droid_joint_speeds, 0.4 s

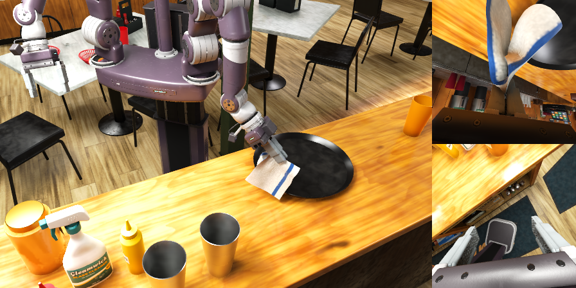R joints 22 -6 14 135 42 32 103, 340 -213 1263, 30 26 -92, 37 -92 -14, 94. L joints 44 18 41 119 38 -45 -2, 267 519 1133, 12 71 -69, -98 18 1, 7. Torso joints 928. Camera 1067 582 1802, -74 -25 -62, -32 95 0

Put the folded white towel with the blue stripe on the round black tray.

[0.00, 0.00, 0.00, 0.00, 0.00, 0.00, 0.00, 0.00, 0.68, 0.17, 0.00, -0.26, -0.37, 0.08, -0.03, 0.95, 0.000]
